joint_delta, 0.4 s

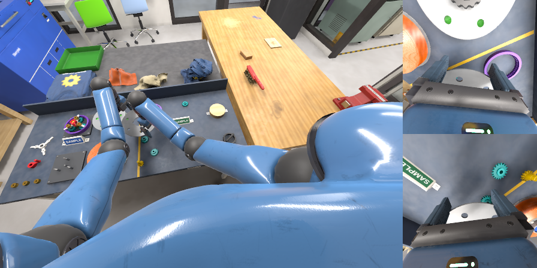R joints -36 41 68 0 -111 -12, 544 122 117, -2 -2 -100, -75 66 0, 94. L joints 5 45 62 0 -106 -137, 679 273 121, 2 1 -100, 75 -66 1, 94. Torso joints 695. Base. Camera 93 -17 763, 46 -14 -88, -29 -96 0

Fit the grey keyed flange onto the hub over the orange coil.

R497504497498509501500 L498499499503492502500 B498504503
